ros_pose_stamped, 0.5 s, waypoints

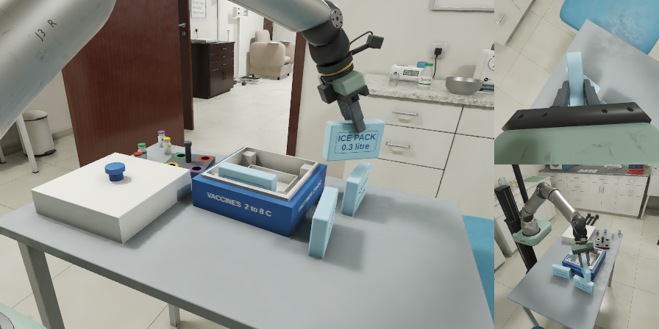R 698 -314 991, 29 -37 -88, -79 -61 0, 28. Camera -23 -378 1190, 84 37 -40, 41 -91 3
pose: {position: {x: 0.6984, y: -0.3143, z: 0.9910}, orientation: {x: 0.870, y: -0.430, z: 0.217, w: 0.108}}
gripper: {position: 0.0277}

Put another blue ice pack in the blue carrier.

pose: {position: {x: 0.7026, y: -0.1756, z: 0.9872}, orientation: {x: 0.710, y: -0.662, z: 0.178, w: 0.165}}
gripper: {position: 0.0174}
